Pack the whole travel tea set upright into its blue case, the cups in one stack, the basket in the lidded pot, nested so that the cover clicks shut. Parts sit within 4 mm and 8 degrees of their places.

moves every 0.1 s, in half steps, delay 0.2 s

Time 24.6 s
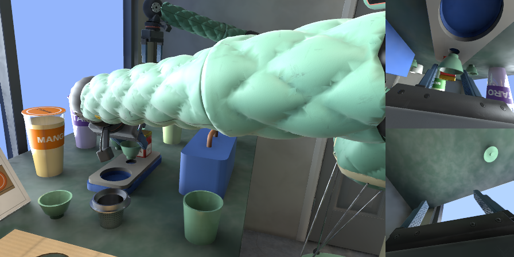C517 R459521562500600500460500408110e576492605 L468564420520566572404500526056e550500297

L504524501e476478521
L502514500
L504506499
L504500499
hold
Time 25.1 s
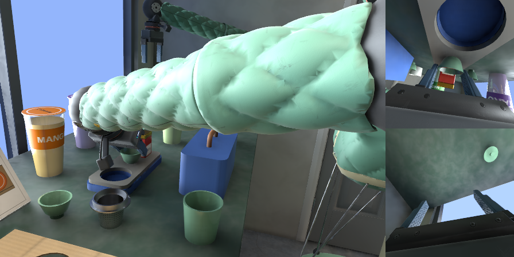C517 R459521562500600500460500408110e576492605 L468569420521567571404502526056e548498298

hold
L502498500498500500516
hold
L502496500
hold
hold
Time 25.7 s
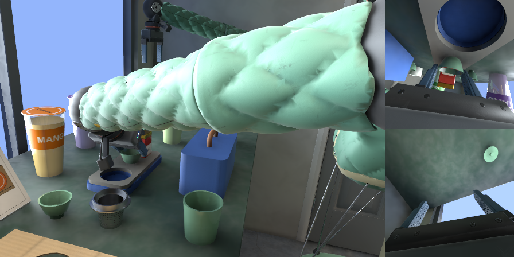C517 R459521562500600500460500408110e576492605 L468569420521567571404502526059e548498299

L504496501
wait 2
L502468500498496500500
L501440502496490499510
L499426506492478498500
L495430511486470497500
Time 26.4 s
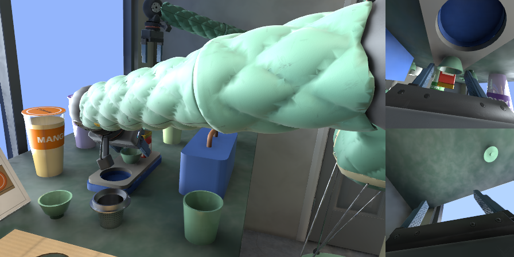C517 R459521562500600500460500408110e576492605 L468566420520568571403503524072e549497297

L489438520485466494500
L484456531485466494500
L480474540483464494500
L479490544485464494500
L481496547485464494500e458430554
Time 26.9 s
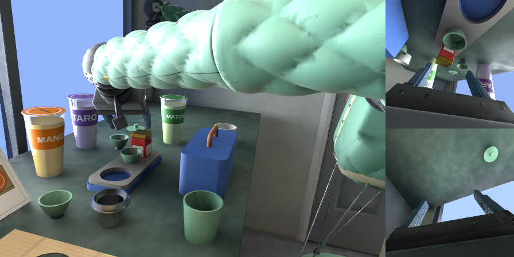C517 R460521562500600500460500408110e576492605 L465552424505575566400508499082e550491298

L482498543485466494500e456426564
L480498542484466496500
L480498542484466496500
L482498543485464494500
L482498543483464494500
